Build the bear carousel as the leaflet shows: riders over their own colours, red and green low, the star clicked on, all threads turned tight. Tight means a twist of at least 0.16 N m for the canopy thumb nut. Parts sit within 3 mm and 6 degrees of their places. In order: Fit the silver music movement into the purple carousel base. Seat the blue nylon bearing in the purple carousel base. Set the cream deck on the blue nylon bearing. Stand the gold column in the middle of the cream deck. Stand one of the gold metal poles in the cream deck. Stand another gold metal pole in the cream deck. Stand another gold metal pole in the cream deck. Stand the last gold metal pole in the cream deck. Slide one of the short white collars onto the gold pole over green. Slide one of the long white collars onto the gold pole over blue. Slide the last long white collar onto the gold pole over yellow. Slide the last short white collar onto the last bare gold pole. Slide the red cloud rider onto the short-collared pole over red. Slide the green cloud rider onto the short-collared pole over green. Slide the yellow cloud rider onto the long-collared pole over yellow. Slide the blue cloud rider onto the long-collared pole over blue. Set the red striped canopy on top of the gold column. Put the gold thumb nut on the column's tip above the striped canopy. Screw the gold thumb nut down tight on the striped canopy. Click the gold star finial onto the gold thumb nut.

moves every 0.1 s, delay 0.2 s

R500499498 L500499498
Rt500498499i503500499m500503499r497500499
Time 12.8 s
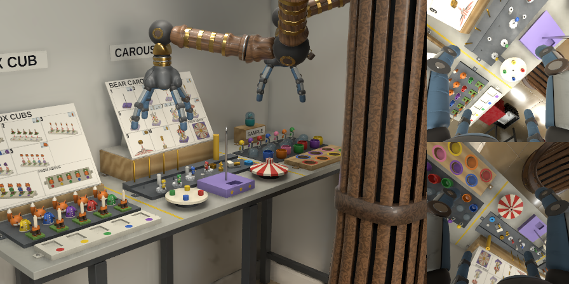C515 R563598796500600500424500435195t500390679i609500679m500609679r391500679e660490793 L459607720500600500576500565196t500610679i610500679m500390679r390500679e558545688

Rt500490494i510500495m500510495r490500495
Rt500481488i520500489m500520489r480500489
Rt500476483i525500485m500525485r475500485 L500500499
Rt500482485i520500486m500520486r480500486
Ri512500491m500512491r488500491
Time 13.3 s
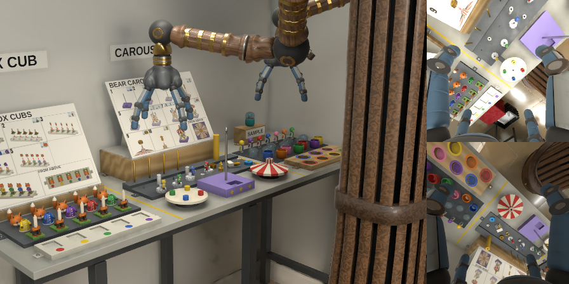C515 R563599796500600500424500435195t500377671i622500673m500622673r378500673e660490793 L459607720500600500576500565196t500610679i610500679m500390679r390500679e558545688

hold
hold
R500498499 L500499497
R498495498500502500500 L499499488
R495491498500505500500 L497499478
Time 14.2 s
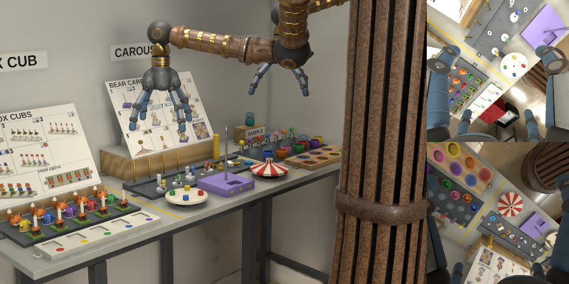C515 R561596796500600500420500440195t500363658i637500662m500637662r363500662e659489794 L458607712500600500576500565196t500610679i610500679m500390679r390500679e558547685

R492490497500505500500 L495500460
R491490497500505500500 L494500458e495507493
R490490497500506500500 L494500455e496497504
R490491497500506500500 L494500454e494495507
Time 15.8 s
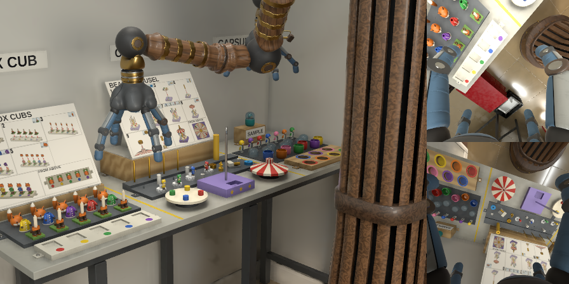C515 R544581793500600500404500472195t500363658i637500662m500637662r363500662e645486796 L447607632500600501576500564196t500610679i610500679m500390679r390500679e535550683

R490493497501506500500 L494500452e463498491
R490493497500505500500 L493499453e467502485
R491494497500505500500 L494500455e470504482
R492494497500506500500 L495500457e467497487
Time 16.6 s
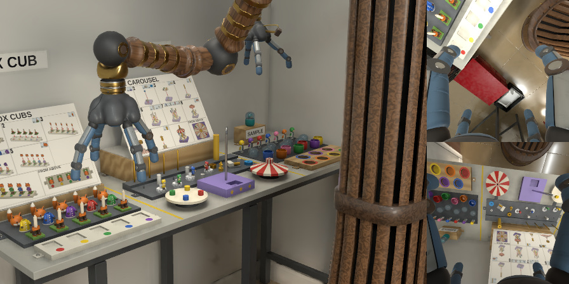C515 R535575792500600500401500490195t500363658i637500662m500637662r363500662e637485797 L441607591501600501576499565196t500610679i610500679m500390679r390500679e503549672

R495496498500506501500 L497499471
R496497498500505500500 L498499476e483496490
R498498499500503500500 L500500486e487493498
L500500496
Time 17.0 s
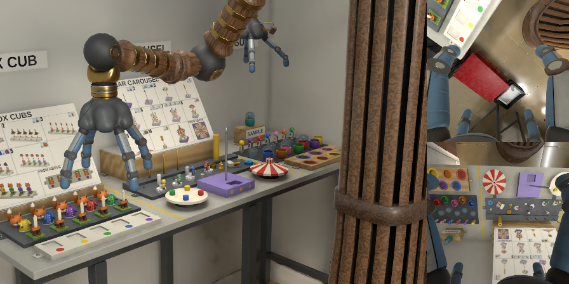C515 R532573791500600500400500499195t500363658i637500662m500637662r363500662e635485797 L439607577501600500576499565196t500610679i610500679m500390679r390500679e495552662

hold
hold
hold
hold
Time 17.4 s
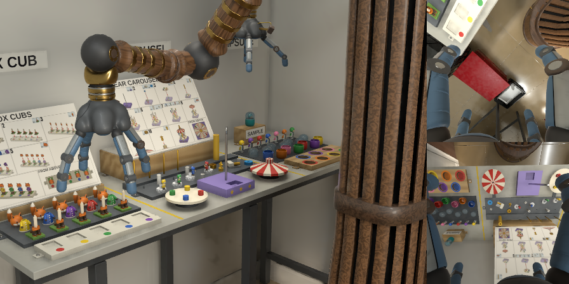C515 R531573791500600500400500501195t500363658i637500662m500637662r363500662e634485797 L438607574500600500576500565196t500610679i610500679m500390679r390500679e492551661

R501499498 L501499499
R502498498
L501499499
hold
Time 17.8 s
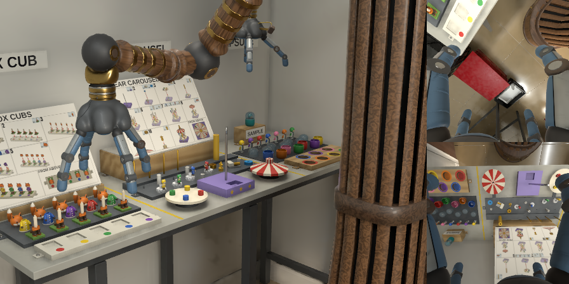C515 R531573791500600500400500501195t500363658i637500662m500637662r363500662e635485797 L439607574500600500576500565196t500610679i610500679m500390679r390500679e492551661

hold
hold
B500503500
B500513501
B500526501
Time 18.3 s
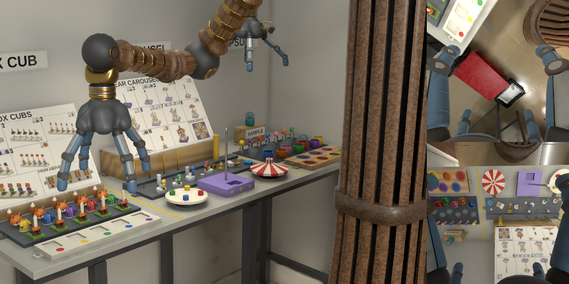C515 R532573791500600500400500501195t500363658i637500662m500637662r363500662e635485797 L439607574500600500576500565196t500610679i610500679m500390679r390500679e492551661

B500537501
B500546502
B499552503
B499553502
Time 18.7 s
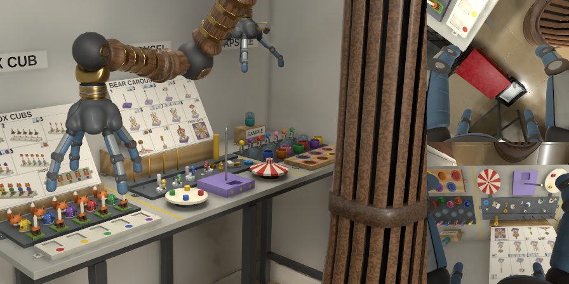C515 R525573785499600499400499501195t500363658i637500662m500637662r363500662e627485790 L432606568500600499576501565196t500610679i610500679m500390679r390500679e484551654

B500549502
B500542502
B500532502
B500520501
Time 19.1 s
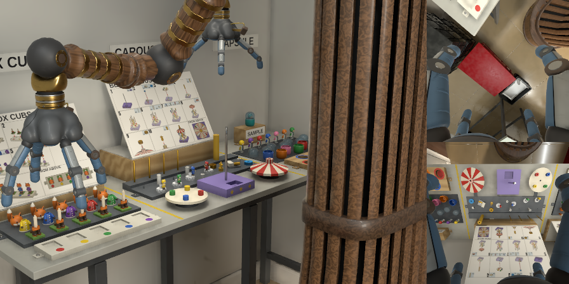C515 R504572768500600500400500500195t500363658i637500662m500637662r363500662e608485775 L414608550500600500576500565196t500610679i610500679m500390679r390500679e467551639

hold
hold
hold
hold
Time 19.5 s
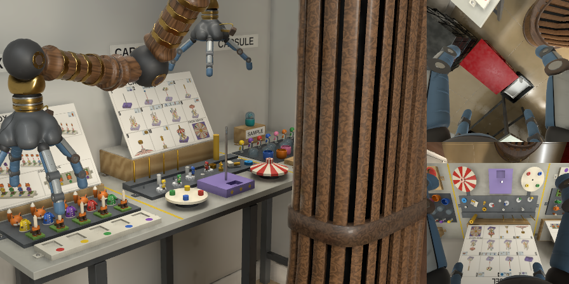C515 R497573762500600500400500500195t500363658i637500662m500637662r363500662e601485769 L407607543500600500575500566196t500610679i610500679m500390679r390500679e460551632

hold
hold
hold
hold
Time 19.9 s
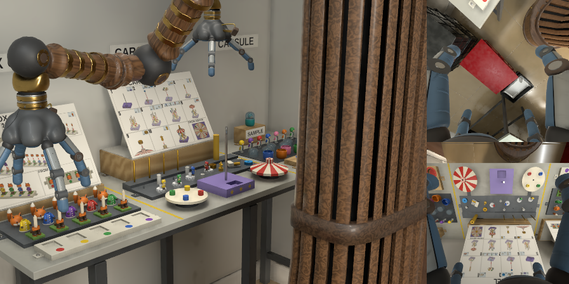C515 R498573763500600500400500500195t500363658i637500662m500637662r363500662e601485769 L408607544500600500575500566196t500610679i610500679m500390679r390500679e460551632

R502500500
hold
hold
R501502499e497504500 L501503499e500503501
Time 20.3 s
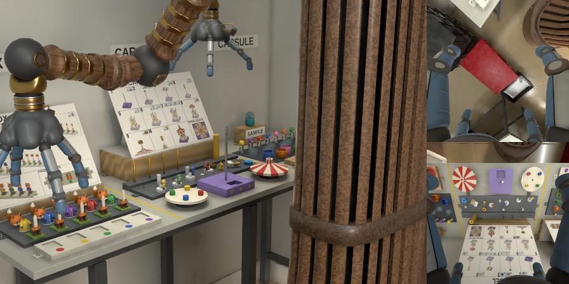C515 R497573762500600500400500500195t500363658i637500662m500637662r363500662e600485769 L407607543500600500575500566196t500610679i610500679m500390679r390500679e459551632

R501508499e497510500 L501509499e500509501
R501515499e497517500 L500515499e500515501
R501520499e497521500 L500520499e501519501
R501524499e497524499 L501525500e502521501
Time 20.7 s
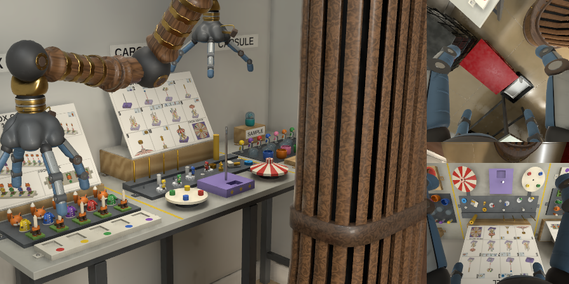C515 R498575763500600500400500500195t500363658i637500662m500637662r363500662e601487769 L408609544500600500575500566196t500610679i610500679m500390679r390500679e460553632

R501525499e497525499 L501525500e502521502
R501522499e497523499 L501522499e501520501
R501518499e497520500 L502518499e500519501
R501517499e497520500 L502518499e500519502
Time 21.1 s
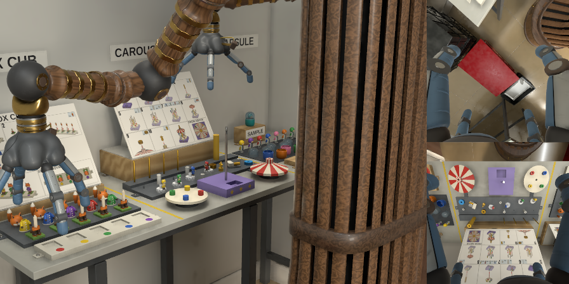C515 R497584762500600500400500500195t500363658i637500662m500637662r363500662e601497769 L407618544500600500575500566196t500610679i610500679m500390679r390500679e460562632

R501519499e497522500 L501519499e500520501
R501520499e497522500 L500520500e501520501
R501520499e497521500 L500520500e501520501
R501519500e497521500 L501519499e500520501
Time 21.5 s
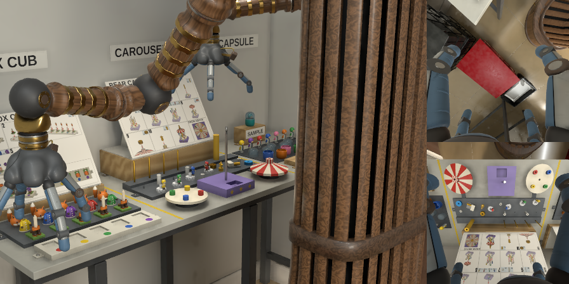C515 R497594762500600500400500500195t500363658i637500662m500637662r363500662e600506769 L408628544500600500575500566196t500610679i610500679m500390679r390500679e460571632

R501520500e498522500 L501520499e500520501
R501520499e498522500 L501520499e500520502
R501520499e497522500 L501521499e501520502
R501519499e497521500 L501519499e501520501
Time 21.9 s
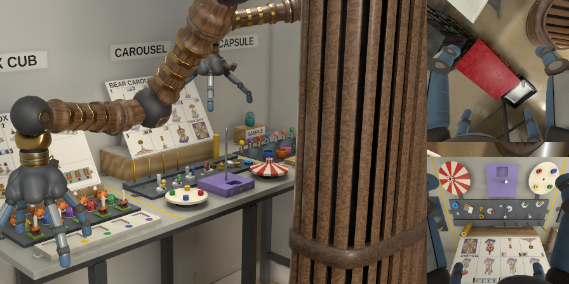C515 R497603763500600500400500500195t500363658i637500662m500637662r363500662e600515769 L407638544500600500575500566196t500610679i610500679m500390679r390500679e460580632

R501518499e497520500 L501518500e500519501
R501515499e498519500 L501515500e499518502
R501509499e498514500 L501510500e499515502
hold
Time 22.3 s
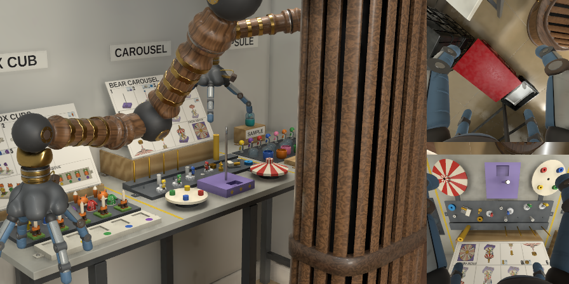C515 R497612762500600500400500500195t500363658i637500662m500637662r363500662e600524769 L408646544500600500575500566196t500610679i610500679m500390679r390500679e460589632

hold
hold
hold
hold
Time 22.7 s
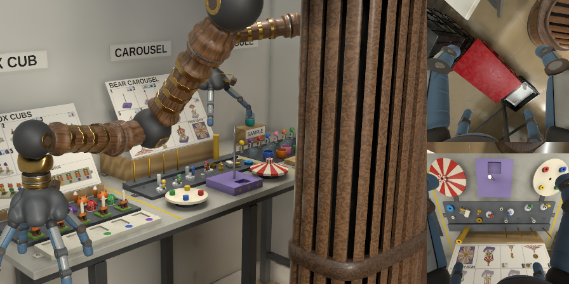C515 R497614762500600500400500500195t500363658i637500662m500637662r363500662e601527769 L408649544500600500575500566196t500610679i610500679m500390679r390500679e460593632

R502494502500499501500t500503503i497500502m500497502r503500502
R503489504499497501500t500509508i490500505m500490505r510500505
R506491509497493502500t500512511i487500508m500487508r513500508
R510498514496489503500t500510509i488500508m500488508r512500508
